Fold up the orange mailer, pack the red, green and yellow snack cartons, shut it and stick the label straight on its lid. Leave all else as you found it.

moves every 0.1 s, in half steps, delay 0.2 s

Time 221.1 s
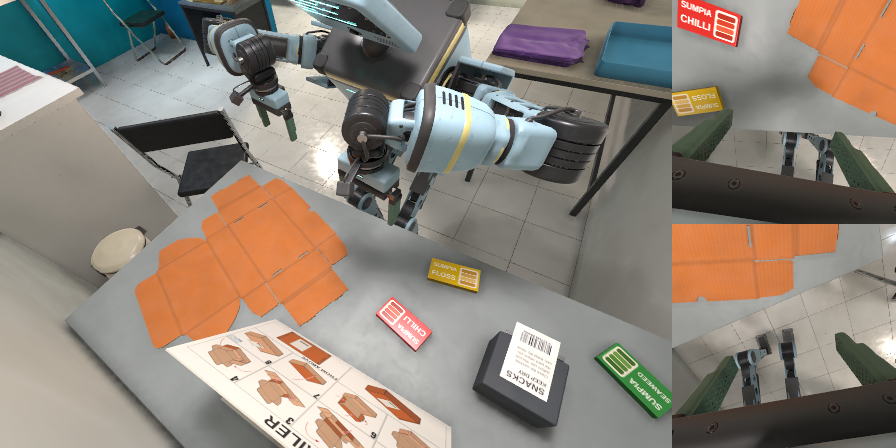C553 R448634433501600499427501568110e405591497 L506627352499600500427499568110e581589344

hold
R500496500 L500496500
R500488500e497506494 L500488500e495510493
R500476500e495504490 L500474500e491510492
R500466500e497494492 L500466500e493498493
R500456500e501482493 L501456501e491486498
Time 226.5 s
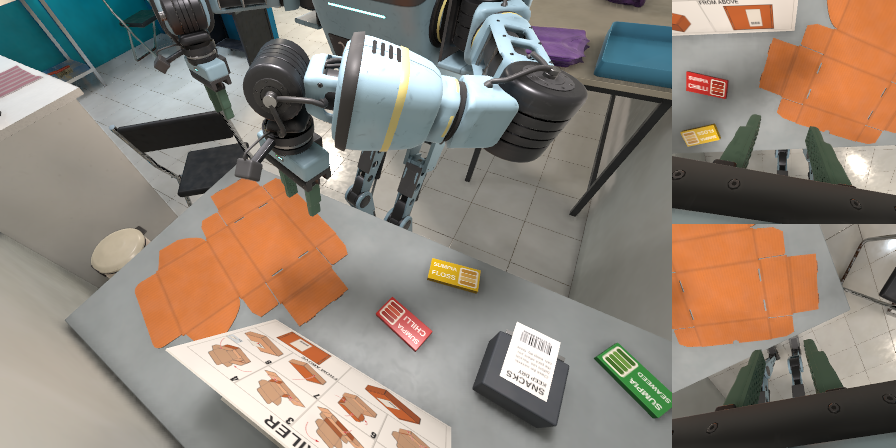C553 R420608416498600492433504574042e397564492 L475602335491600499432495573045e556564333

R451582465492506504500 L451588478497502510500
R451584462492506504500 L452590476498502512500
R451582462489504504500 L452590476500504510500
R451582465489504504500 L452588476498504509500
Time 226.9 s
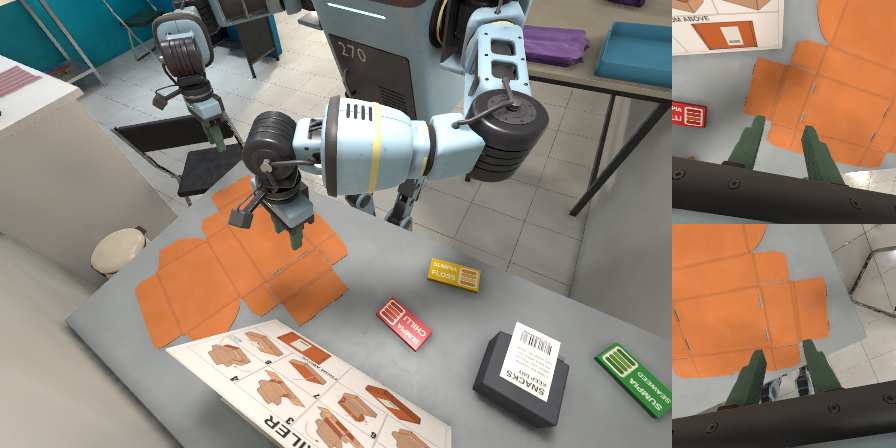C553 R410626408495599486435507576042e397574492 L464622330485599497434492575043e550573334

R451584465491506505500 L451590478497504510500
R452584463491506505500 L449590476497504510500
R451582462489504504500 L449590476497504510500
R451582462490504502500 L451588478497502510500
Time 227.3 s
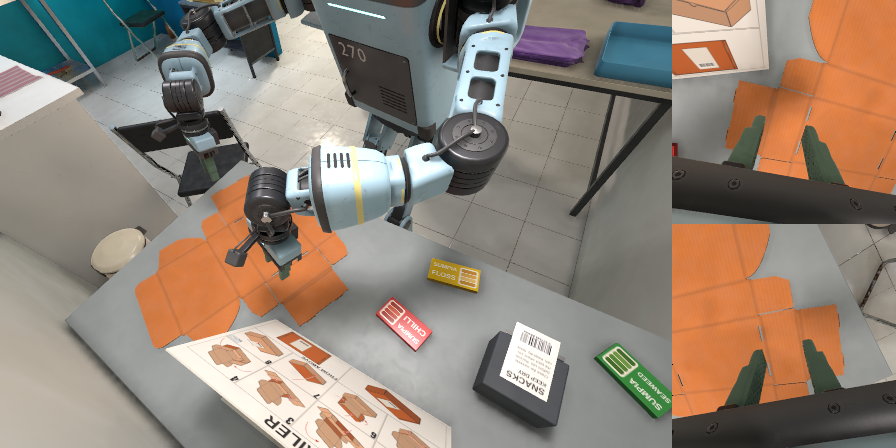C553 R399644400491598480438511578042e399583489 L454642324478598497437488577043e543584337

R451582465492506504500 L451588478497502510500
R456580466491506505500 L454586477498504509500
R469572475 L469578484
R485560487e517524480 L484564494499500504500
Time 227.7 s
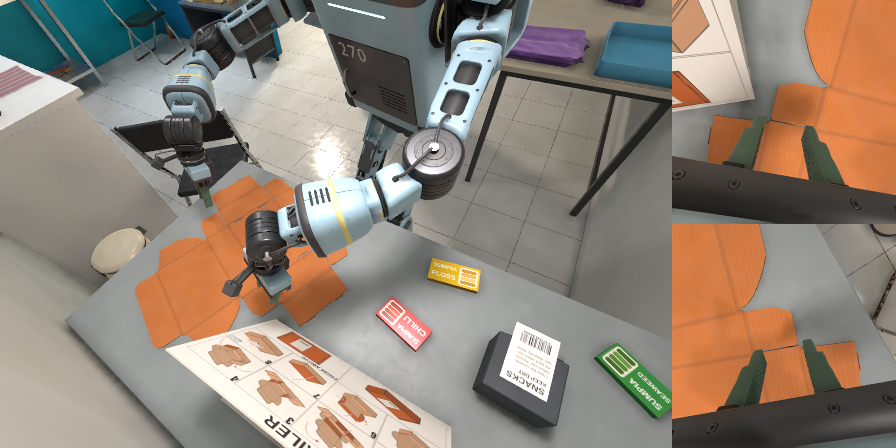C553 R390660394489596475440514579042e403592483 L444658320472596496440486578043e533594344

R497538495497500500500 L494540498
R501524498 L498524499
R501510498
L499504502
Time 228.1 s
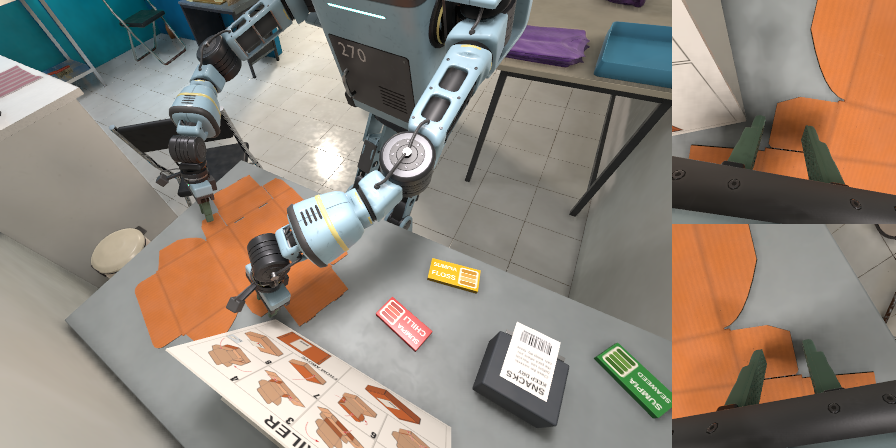C553 R385674390487595472441515579042e406598479 L440673318469595496441484579043e524600352

hold
hold
R508502494 L496502507
R514504486 L491504514
R522506479 L488506521
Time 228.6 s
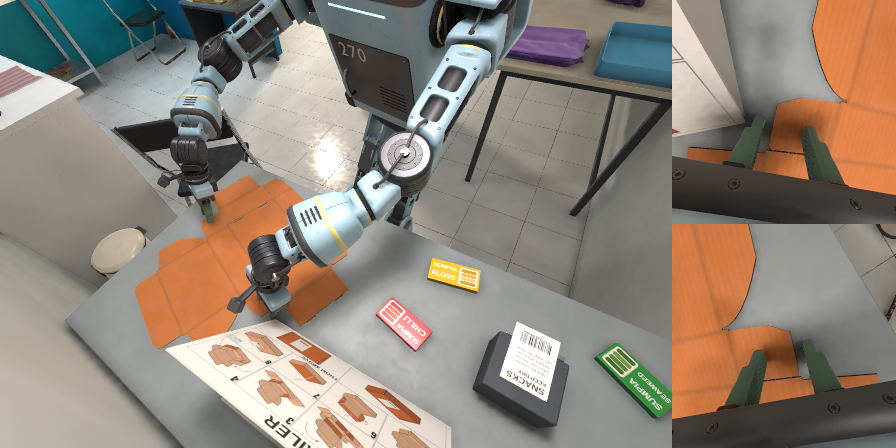C553 R385674390487595472441516579042e407599478 L440674318469595495441485579043e523601353

R523506478 L485508524
R517504483 L488508521
R517500483 L488504521
R518490484494498495500 L488492521507502504500
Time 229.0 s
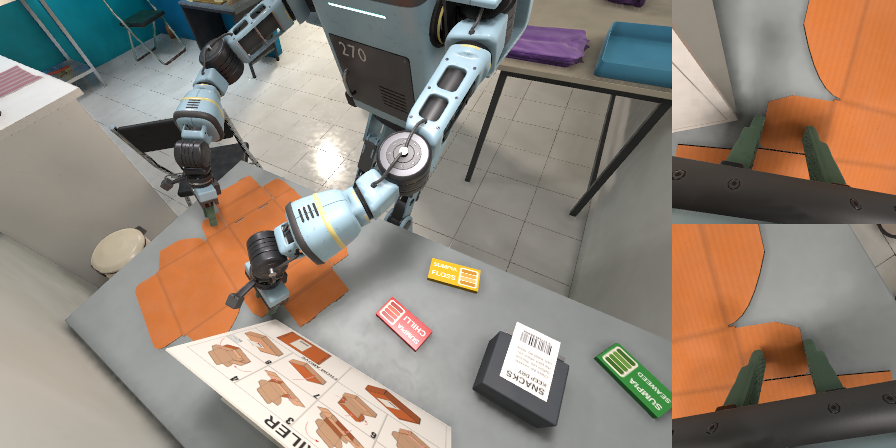C553 R388675387486595473441514580045e408600475 L439674320470595494440486579045e523601353

R518474484491498492500 L487478523511502506500e506488489
R519456477486498491507 L480458525512502510507
R524446471483498489500 L475448531515502513500
R532450461482498488500 L468452541520502514500
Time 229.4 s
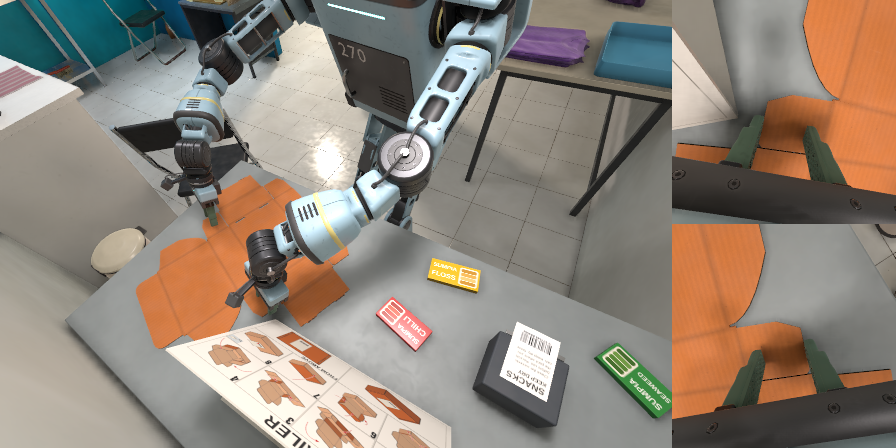C553 R388674387486595473442514580046e407599476 L439673320470595495440486579046e524600352

R540456452480498483500e497492497 L462458552521502515500
R548472441480498483500e504500485 L452472564521502515500
R553492432480498483500e513512475 L446492572521502515500
R556520429482498485500e520526467 L442520577521504515500
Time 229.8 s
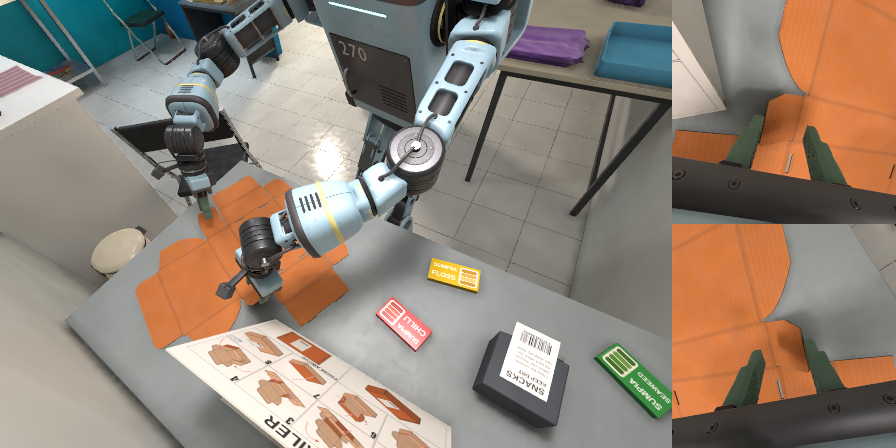C553 R391661383491593464443525578045e406595478 L436660324464593502441476577045e526596349

R549550437486498486500 L448552569519502511500
R534580456492498488500 L466584547515500507500
R519590471493500489500 L477588525511500506500
R511536478 L481534513
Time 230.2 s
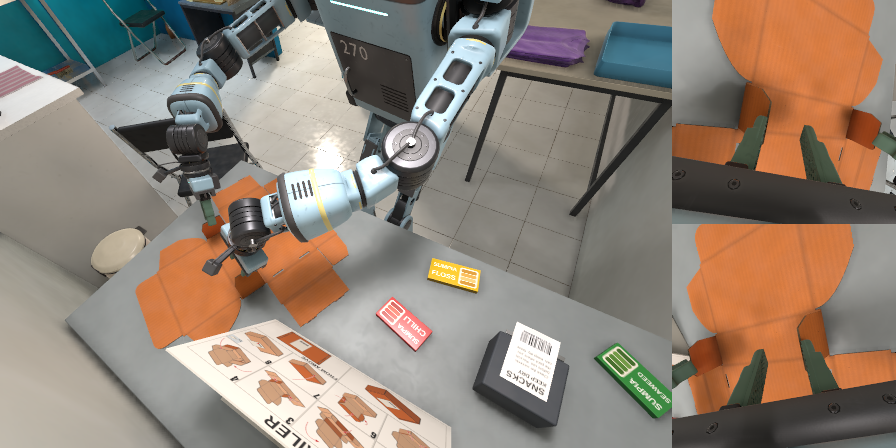C553 R402657370499588452444539573042e409597471 L426657339455589513445462574043e522597352

R510530498 L500528510
R504522501 L502522504502500501500
R497510500 L500512500
R496486502 L503488497501500498500
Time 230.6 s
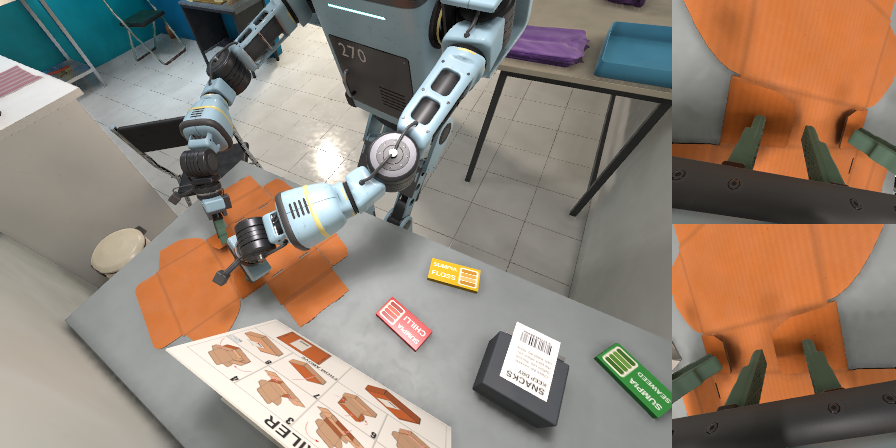C553 R405671366503586450446544572042e414604467 L422670342453587517446457573042e518604358

R495456506503500503500 L505458494498500496500
R489420514508500506500e471450513 L511422486492500494500e523458459
R491408526514500509500 L524408484488500490500e530446455
R508442556515500507500 L556442492489500488500e555466449
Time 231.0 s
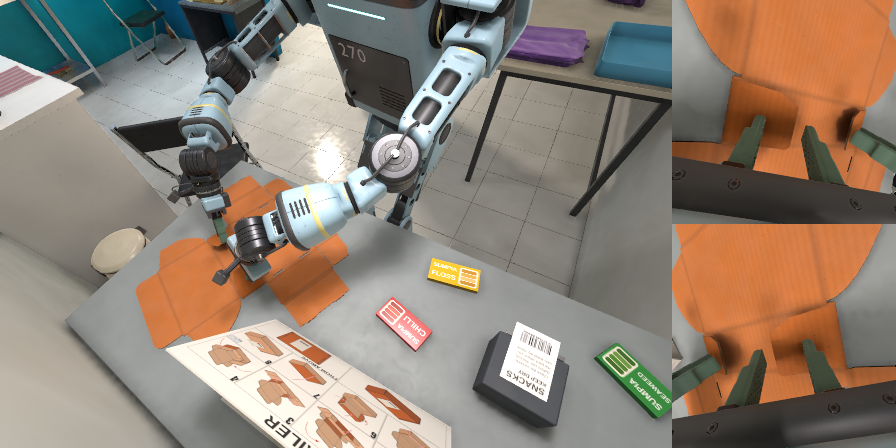C553 R404667366502587451446543573042e412603469 L423666341454587517446458573043e520603356

R531488582515500504500 L586488506492500488500e582490448
R545516597515498504500 L604516516493502489500
R552524595513498503500 L607524521495502488500
R553534596513498500500 L607532524496502489500
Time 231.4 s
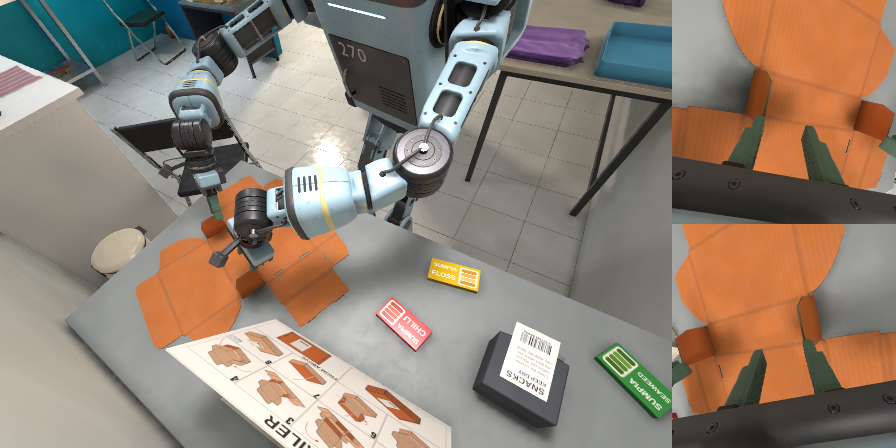C553 R406655377498591459444532576042e405594476 L434654340461591509443468576043e531595345

R552534595513498500500 L607532524496502489500
R552532595512498502500e493506556 L606532523496502489500
R553532596512500502500e494504555 L606530523496502489500
R553532593510500500500e496508551 L606530523496502489500
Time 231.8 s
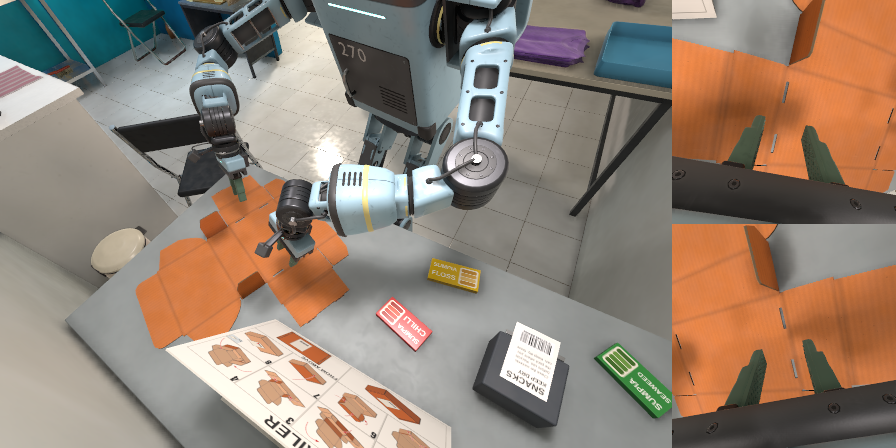C553 R417660397496595468442524578042e402596490 L456659344468594505442476578043e551597339

R550536590511498499500e500512547 L600534523498500490500
R538542567510498500500 L574542517499500492500
R522548539 L544548510499502494500
R510542516 L520542504
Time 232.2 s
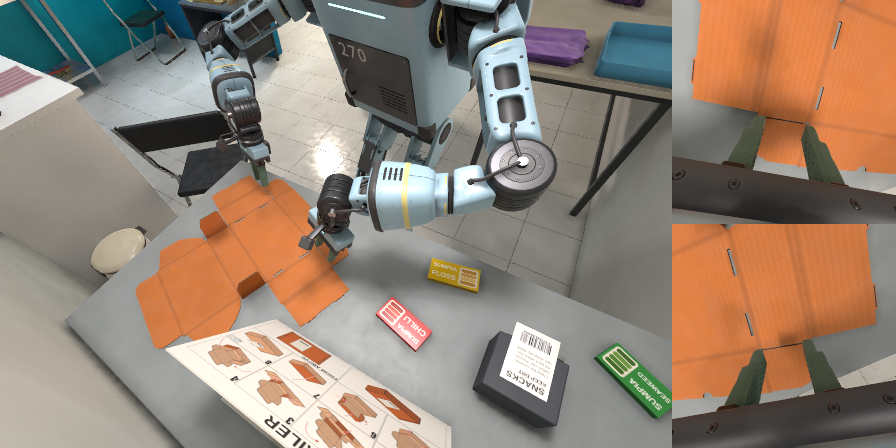C553 R427666415495596474442519579042e401597501 L476665348474597503441482579043e568597337

R500526503 L506526499
R500512500 L500512500
hold
hold
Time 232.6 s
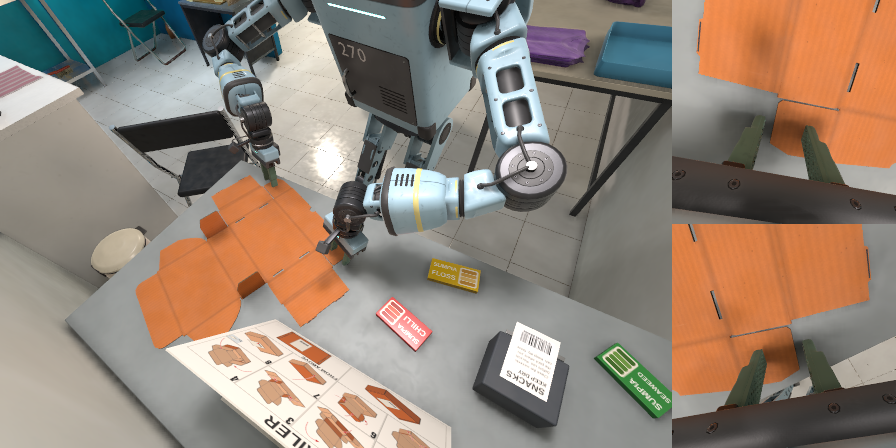C553 R431675423495597477441516579042e403601504 L485674350477597502441484579043e571600338

R506504492 L494504508e488498498
R512504482 L487506513
R519504474 L481508520
R516504474 L477508522
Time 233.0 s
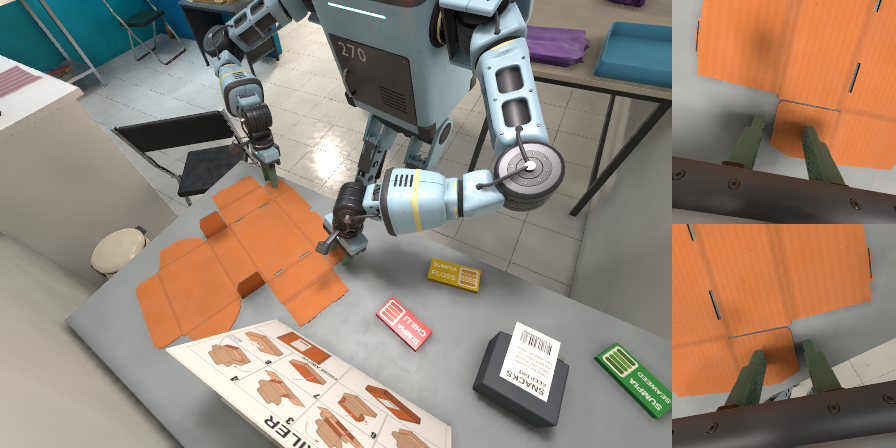C553 R431675423495597477441515579044e403601503 L484674350477597502441485579043e570599338

R508502481 L480504517
R510496482 L483500517
R510482482491498495500 L482486519508502509500
R511468480488498493500 L482470519510502510500
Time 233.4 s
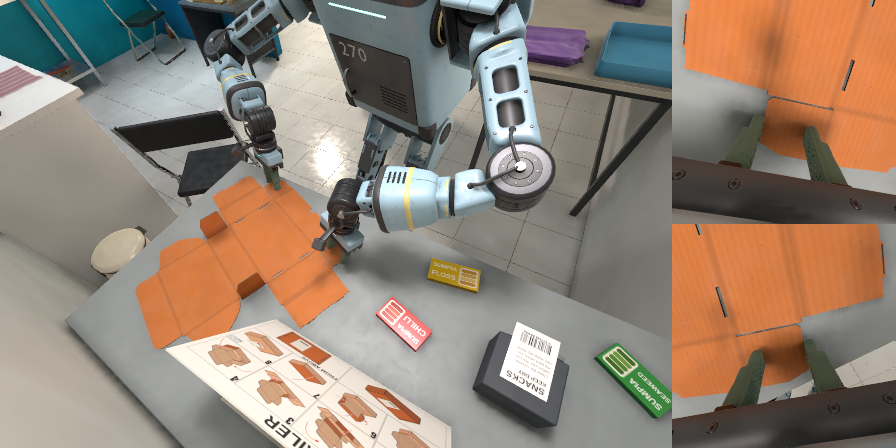C553 R433675420494598480441513580045e404603499 L483674352480598500440488579046e567600338

R518454476485498490506e494482508 L480456525514502511506
R524450471482500488500e492482506 L476452532517502514500
R530452460479500485500 L469454544521502515500
R538460451478498482500 L461462553523502516500
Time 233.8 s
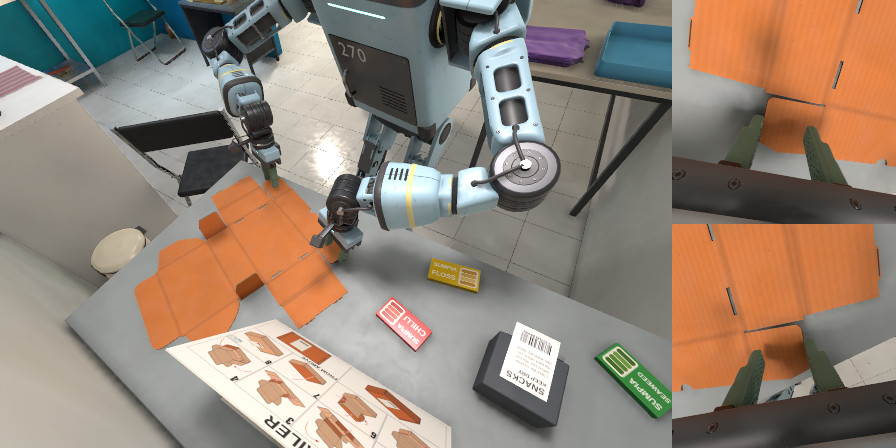C553 R433670419495597477441516579046e402600500 L482669352477597502441484579046e569598337

R548472439478498482500 L451476566523502516500
R552496431479498485500 L447498570522502518500
R552524431482500485500 L444526573521502515500e470532511
R544554440484500484500 L453556563519500511500
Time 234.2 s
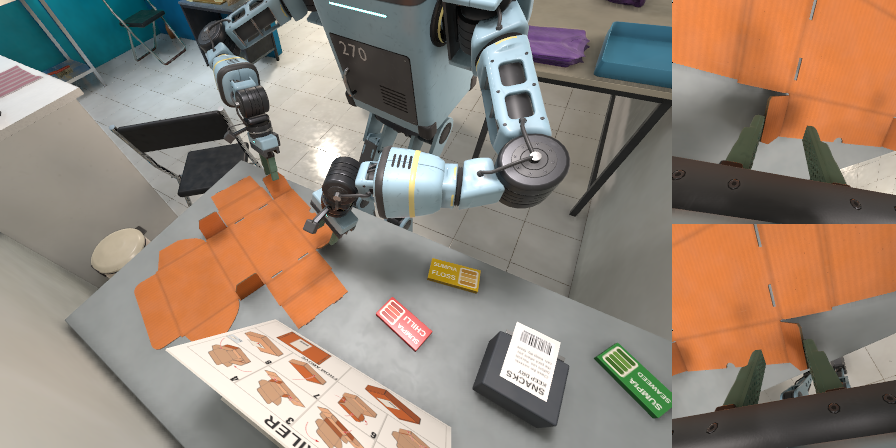C553 R438658412502594467443528577044e402597498 L477657359470595511442473577044e568596337

R532582459490500487500 L467586543515500507500
R517580470491500492500 L476578526511500509500
R510540482e514518496 L486538514
R506532499 L499532507
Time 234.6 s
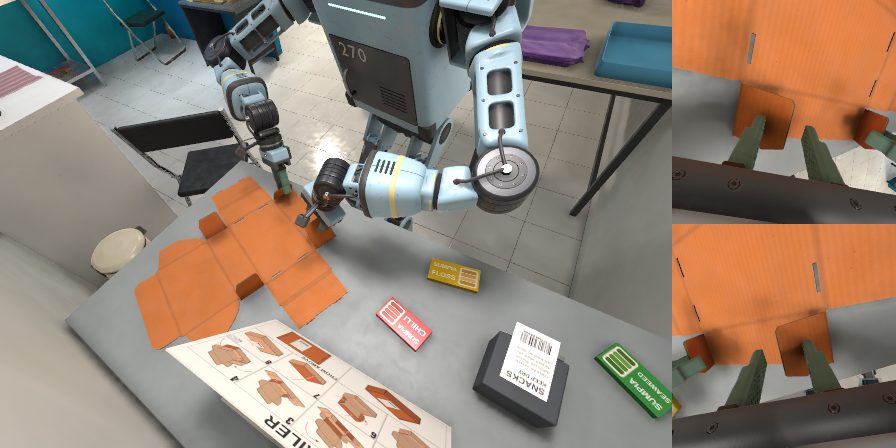C553 R448666400511590458446541574042e406606491 L468665372464591523445460573042e562603339

R502520501 L502520501
R499508502 L501510498
R497484503 L503488497
R495456506504500501500 L505458494497500497500
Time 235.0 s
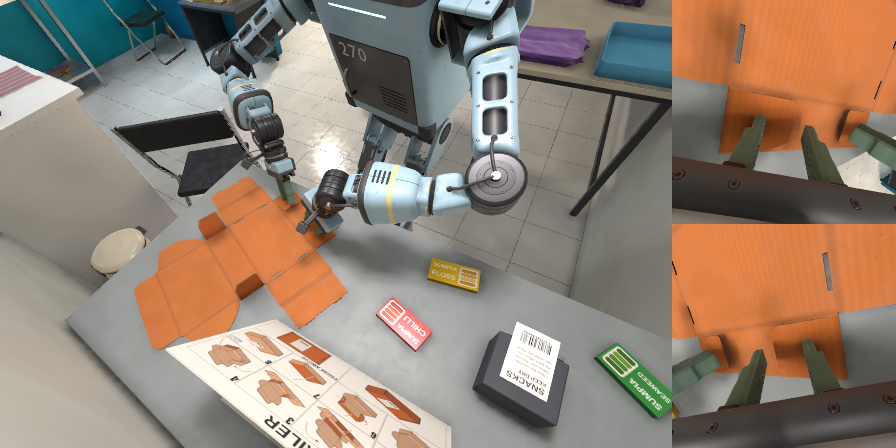C553 R449671398511588455446544572042e408609491 L466670374460589524446457572042e561607341

R490422512509500505500 L509424486491500495500e501456480
R483410514514500509500 L514408480486500491500
R471438494517500514500e488450461 L518430476477498494500
R459478468520500517500e501462439 L517462473468498497500
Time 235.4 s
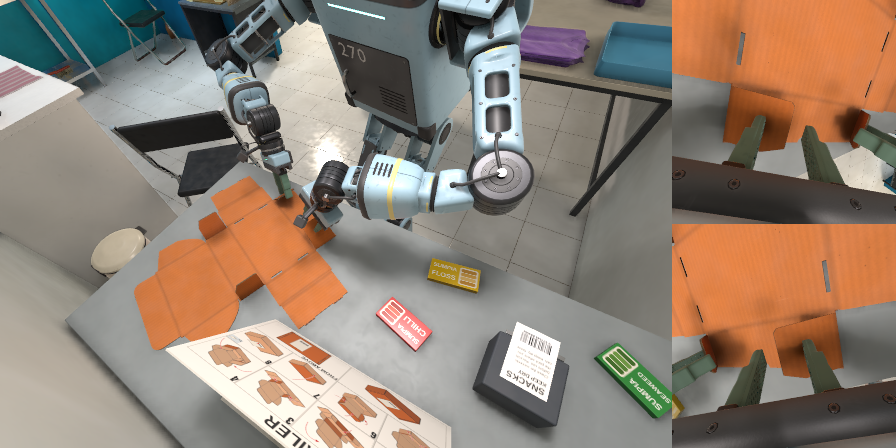C553 R448662399510590458445541573042e405604491 L467662372462590521445460574042e561602339

R451508449522502518500e514478426 L517488473465496502500
R450520441522502518500e524486421 L516496474465496505500
R450528438522500518500e531492419 L515502479465496505500
R450526441519500518500e535492423 L512502479465496505500
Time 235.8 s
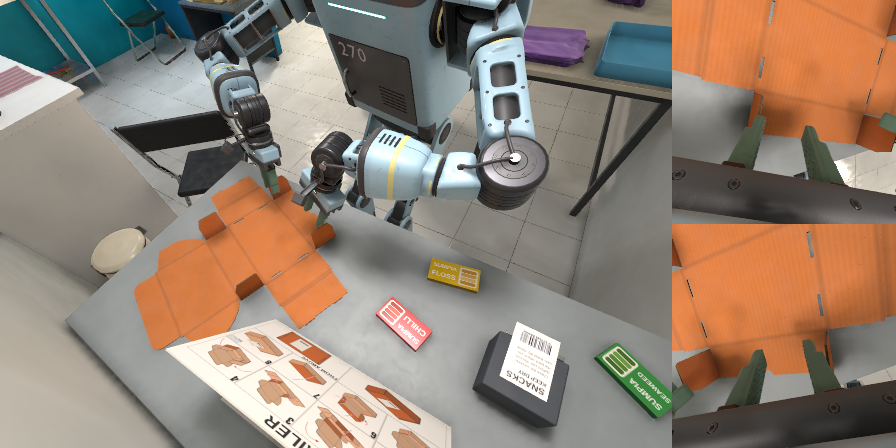C553 R440655394499595470442524578042e405596480 L471651367464593501443477579042e562595337

R457524449516500516500e536494431 L511502480468496504500
R463518457513500513500 L510502485475496505500
R479512475508500509500 L506502492485498503500
hold
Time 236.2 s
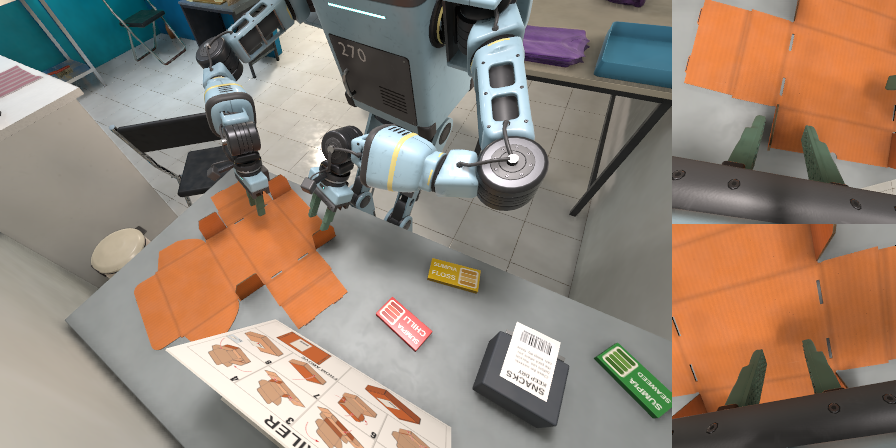C553 R429660381487598484440505580042e412594463 L474651362461589476441496581042e562595337

hold
hold
hold
hold
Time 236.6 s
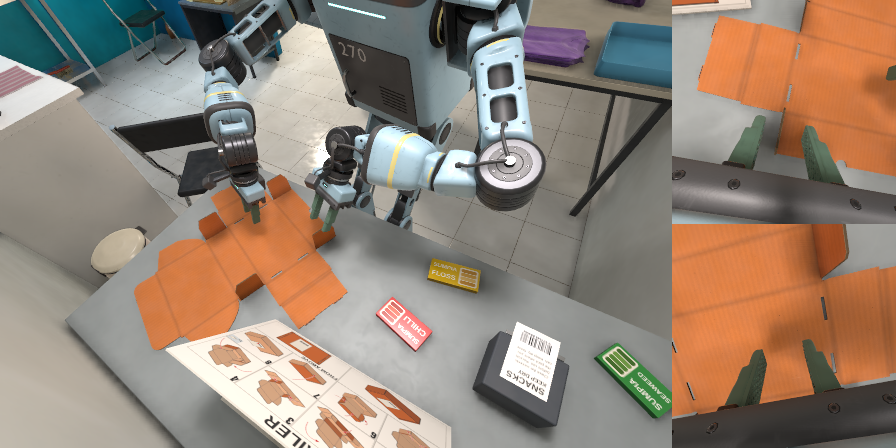C553 R427662378483598488440500580042e415594458 L475651361460586470440500580042e562596337

R500504500 L500504500
hold
hold
hold
R501512498500500500540 L500512497495500506540
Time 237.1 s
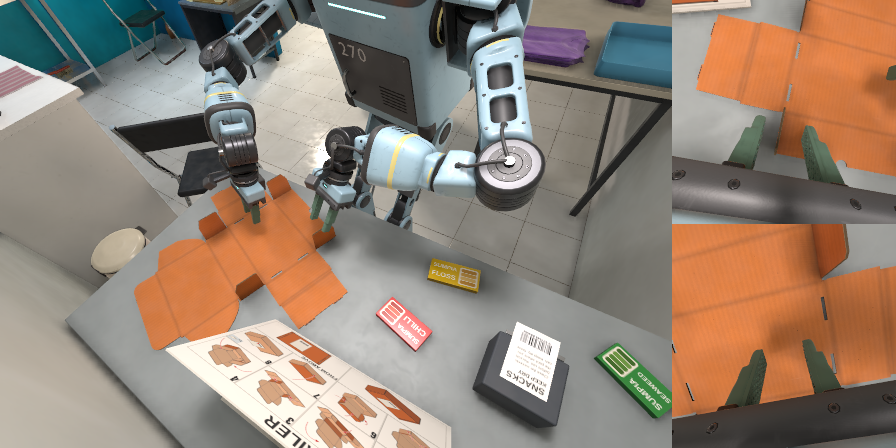C553 R427662378483598488440500580042e415594458 L475652361460587470440500580042e562596337

R500526497500500500540 L497524495490500515540
R500536497500500500540 L494534495486500520540
R498538496500502500527 L492538494482502524540
R498540496 L489544491481502526529
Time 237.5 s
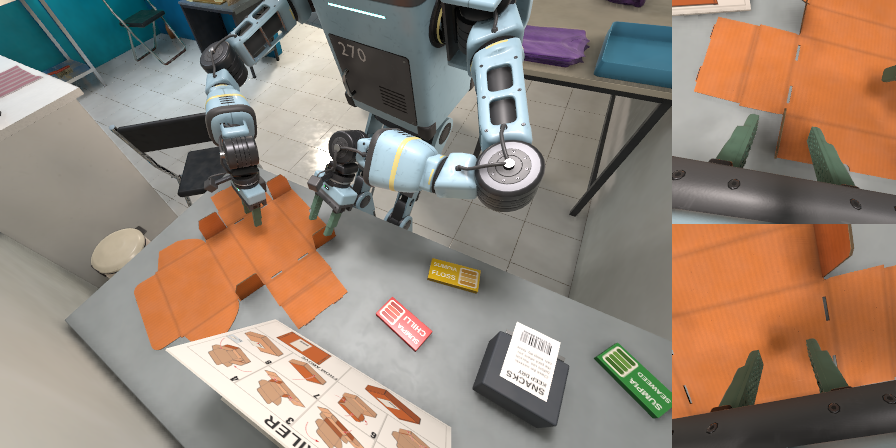C553 R427665378483598488440500580057e416596458 L474654360456583467440500580063e563599338

R497538497 L485546487482500524500e509536518
R498530499 L474546484488500518500
R500524500 L470542480491502511500
R500520500 L480528486
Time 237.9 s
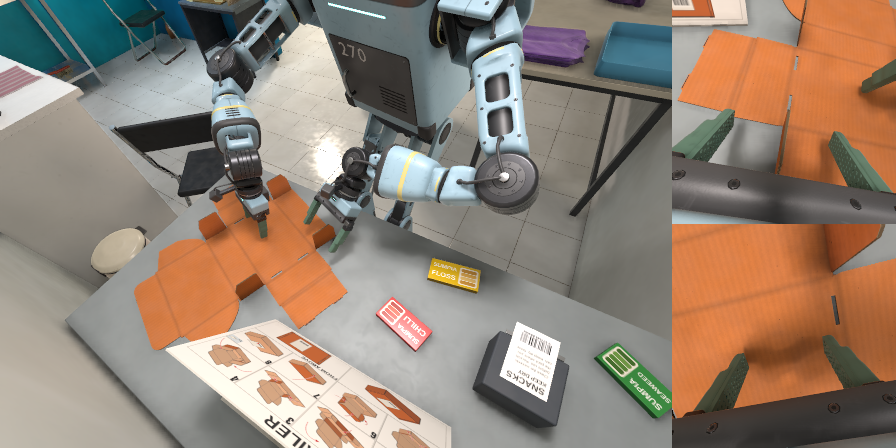C553 R426673377483598488441500581084e419600457 L472664358442569457441500580107e567607341

R500518500 L494510495499500502500
R500518500
hold
hold
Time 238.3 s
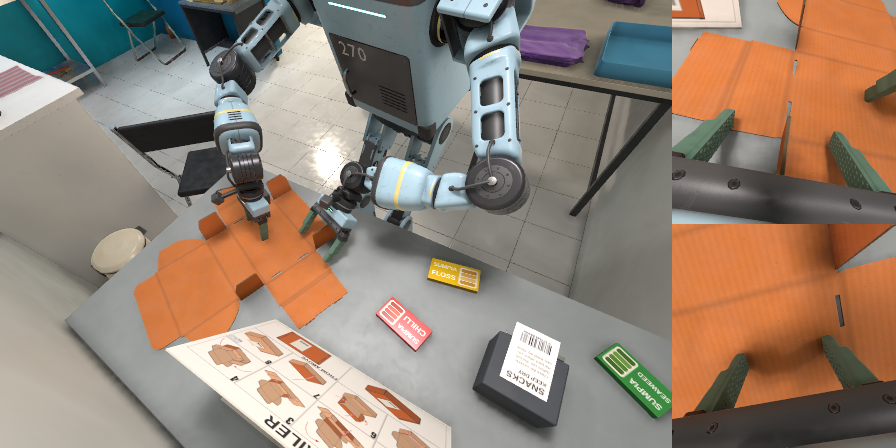C553 R426675377483598487441501581084e420601457 L468669356438564455441500581107e565610343

hold
hold
L498498496
L497498495
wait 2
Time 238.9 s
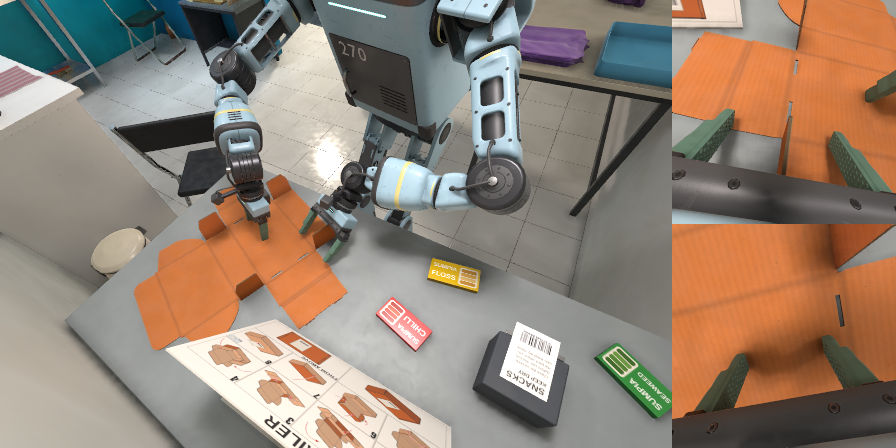C553 R426675377484598487441501581084e420601457 L468669356438564455441500581107e565610343

hold
L489508491
L480512483
L471500476501500498500
L460486467504500495500e469480490
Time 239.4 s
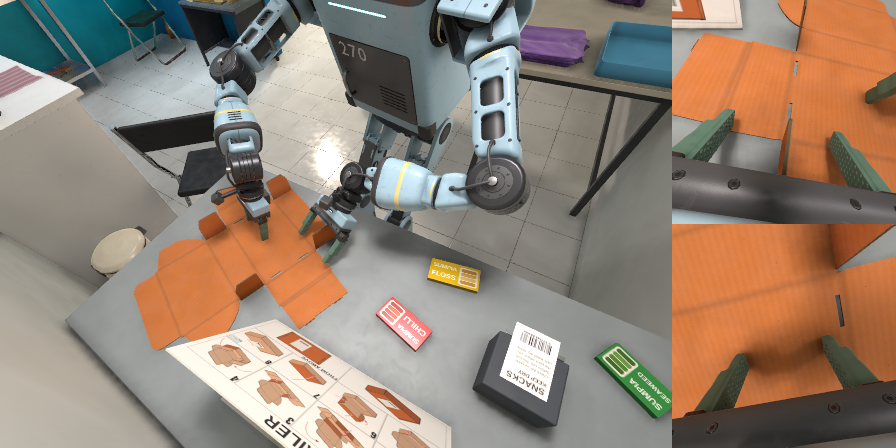C553 R426675377484598487441501581084e420601457 L467669355438564455441500581107e564610343

R500518500503500500500 L448482457505500494500e458472488
L440486453505500491500
L436500449506498489500
L437514451508500491500
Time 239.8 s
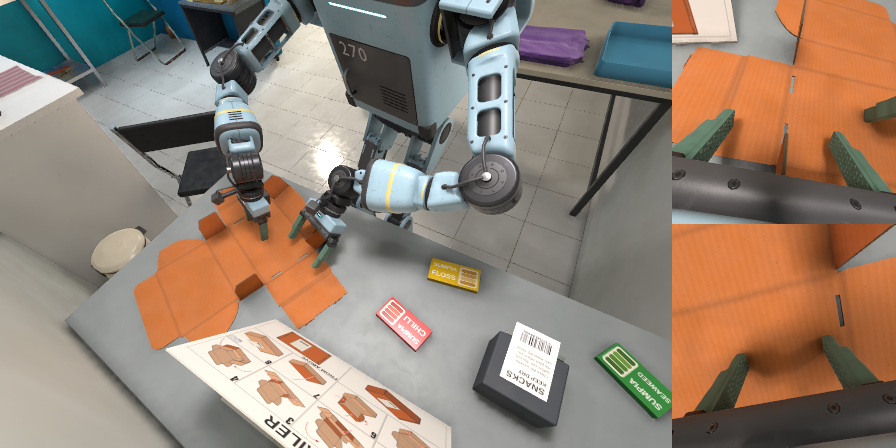C553 R426675377483598487441501581084e420602457 L460666350440567457441500581107e559607342

L452520460506500492500
L472518474504500493500
L504504501501500498500e500494497
L536494525497500503500e530498491
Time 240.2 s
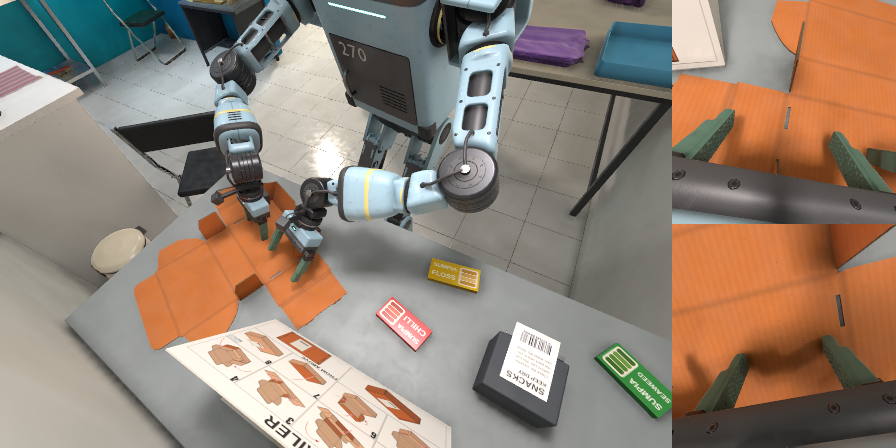C553 R426675377484598487441501581084e420602457 L448666341445573460441500581107e549604342

L561498540495500506500e550510492
L565508546494500511500e557522500
L558524540493500512500e549530507
L543532530492500509500
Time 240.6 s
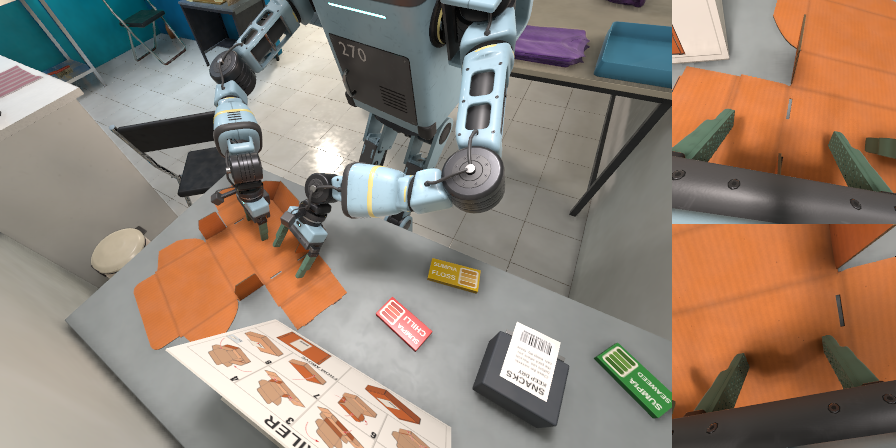C553 R426675377484598487441501581084e420602457 L454665345445573459441500581107e553603341

L524528518
L507518504497498503500
hold
hold
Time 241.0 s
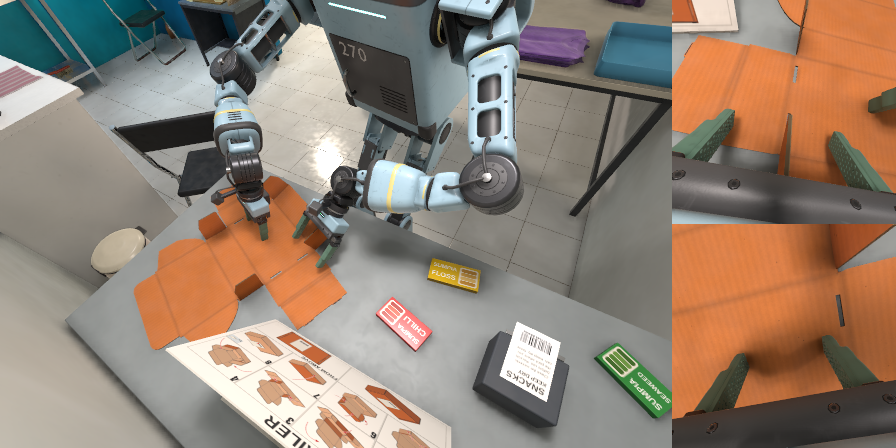C553 R426675377484598487441501581084e420602457 L463670352441568457441500581107e561608342

hold
hold
L500504497
hold
L500504500
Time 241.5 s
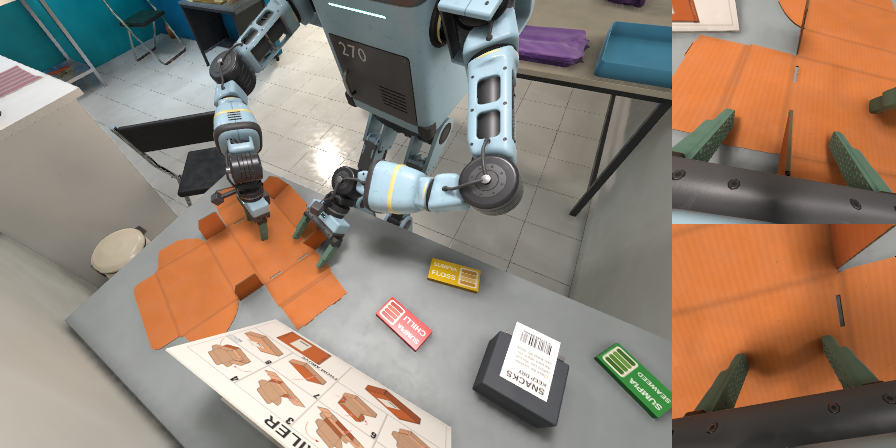C553 R426675377484598487441501581084e420602457 L463670352440567456441500581107e561609342

hold
L498502499
hold
L498508496
L494518495501502498500
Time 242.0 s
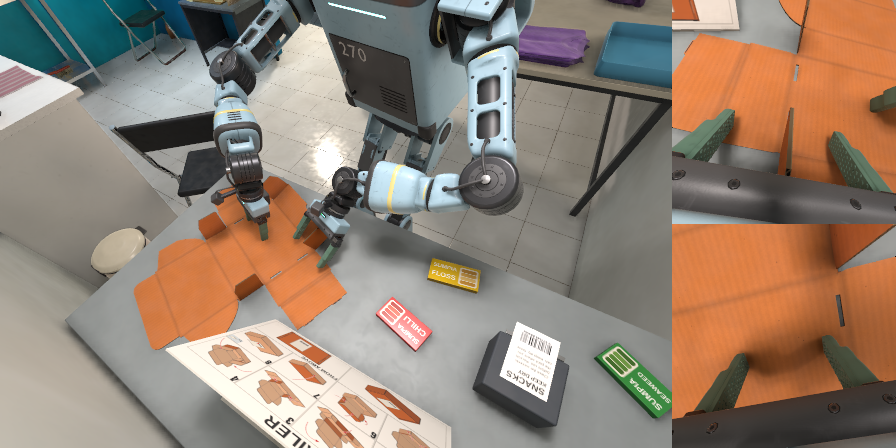C553 R426675377484598487441501581084e420602457 L464670352440567456441500581107e561609343

L482518488506502492500
L463512469514500480500
L449512458519500471500
L448520457521500468500e426464498
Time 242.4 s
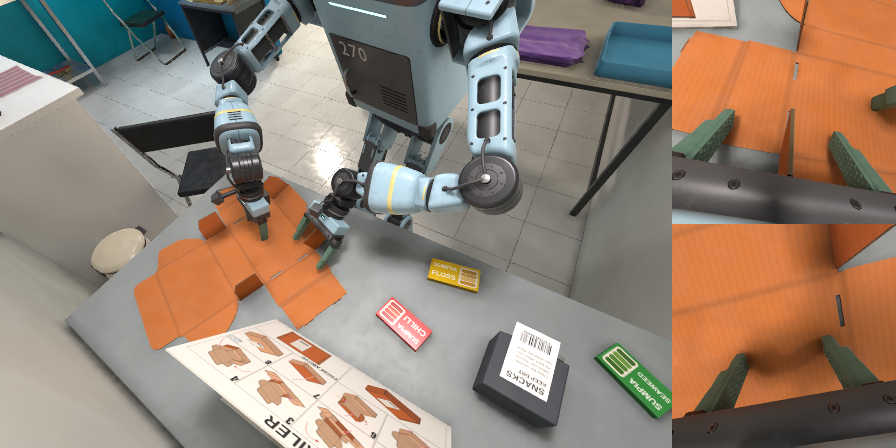C553 R426675377483598487441501581084e420602457 L463671352440568457442500581107e560608343

L455528463520500473500e431474505
L466532472514500480500
L482530485509500489500
L495526493
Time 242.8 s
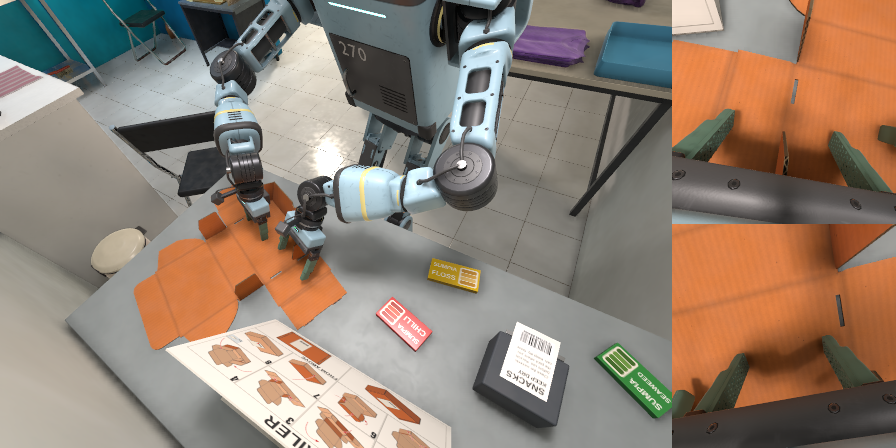C553 R426675377483598487441501581084e420601457 L452672345458585469442500581107e546601342

L498526496
hold
L499526494498500499500
hold
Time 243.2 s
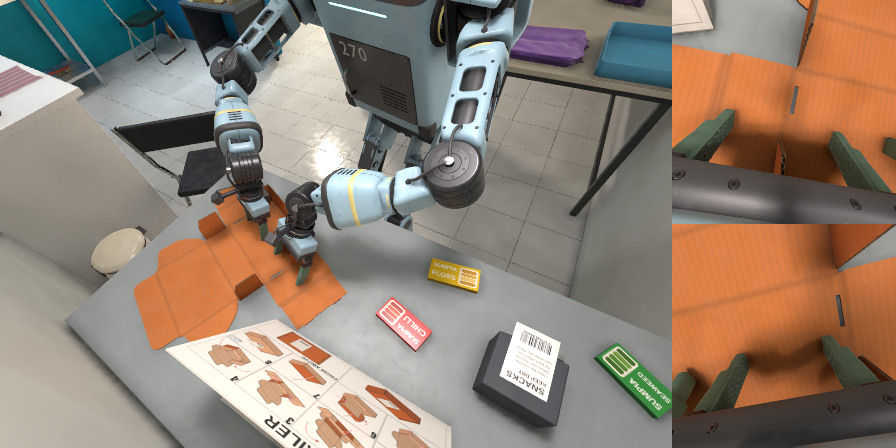C553 R426675377483598487441501581084e420602457 L450674343462588473442499581106e543600343

hold
R500498500503500500460
R494480498503500500460e491482498
R466462485500500503460
R436456471498500506460
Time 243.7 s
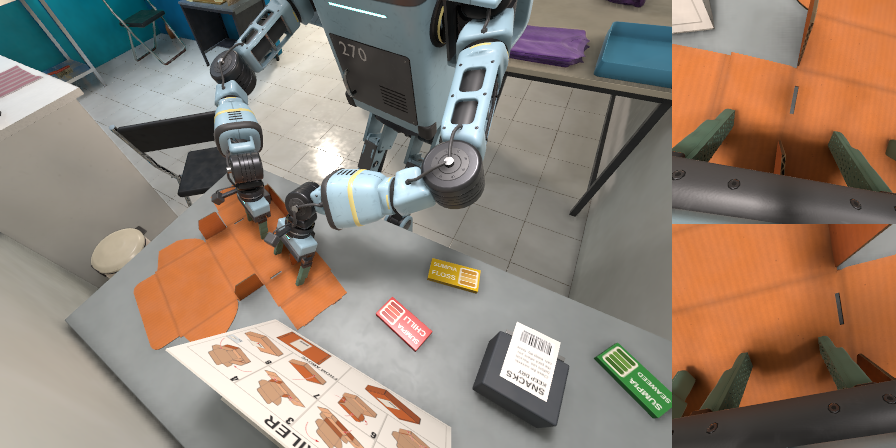C553 R427675377484598488442500581068e420602457 L450674343462589474442499581106e543600343

R415464461496500505460
R408472458496500505468
R404476457495500506500
R401478460495500506500
